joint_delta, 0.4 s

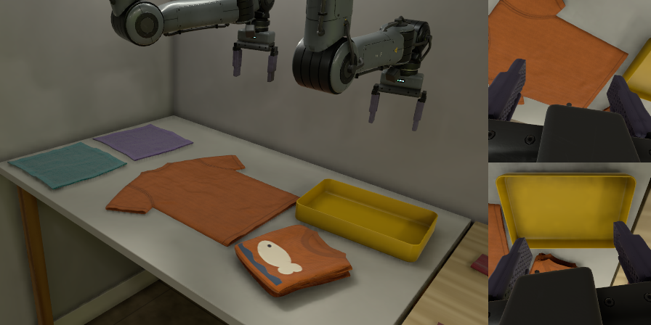R joints -1 0 18 100 0 -99 -18, 406 -365 271, 0 0 -100, 0 -100 0, 94. L joints 13 -5 -29 89 11 -103 19, 462 40 319, 0 0 -100, 0 -100 0, 94. Torso joints 754. Base. Camera -744 -438 612, 85 34 -40, 40 -91 6

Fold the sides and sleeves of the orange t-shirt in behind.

R500500500498499502501500 L499499502498496502502500 T458 B500500500
